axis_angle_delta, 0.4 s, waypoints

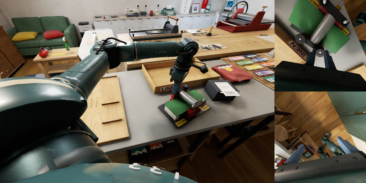R 319 -362 1094, -1 0 -100, -85 -53 1, 110. L 548 196 951, 0 -2 -100, -100 -10 0, 27. Base. Head 41 42. Camera 92 55 1330, 56 49 -67, 66 -75 0

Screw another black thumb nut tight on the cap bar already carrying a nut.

right position: 0.0 0.1 0.0
left position: 0.0 0.2 -0.1; rotation: 0.02 -0.03 -1.00 51.6; gripper: 1.0
